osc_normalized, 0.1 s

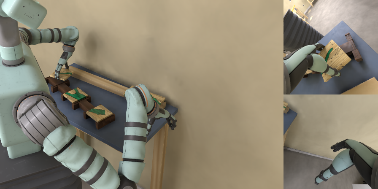R 423 -197 254, 0 0 -100, 100 0 0, 81, tips 13 -10 103, 18 89 104, 3 90 105. L 286 593 74, 12 13 -98, 75 64 17, 81, tips 12 -17 107, 18 -114 87, 3 -114 89. Base. Camera -72 -993 1081, 38 72 -59, 90 -44 4

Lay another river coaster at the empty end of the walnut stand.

[0.000, 0.000, 0.000, 0.000, 0.000, 0.000, -1.00, 0.000, 0.000, 0.000, 0.000, 0.000, 0.000, 0.000, 0.000, 0.000, -0.054, 0.006, -0.006, -0.001, -0.002, -0.154, -0.74, 0.000, 0.000, 0.000, 0.000, 0.000, 0.000, 0.000, 0.000, 0.000, 0.000, 0.000, 0.000]
